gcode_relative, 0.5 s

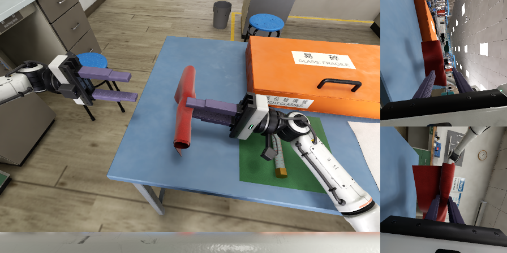R 430 -1 129, 14 98 13, -2 -13 99, 25. L 481 155 147, -14 -99 0, 0 0 100, 56. Base. Head 0 55. Camera 142 0 459, 57 0 -82, 0 -100 0

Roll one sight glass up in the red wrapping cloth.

T1 G91 G1 X-0.4 Y-3.4 Z16.7 A6.4 B-0.9 C-0.1 S17.0
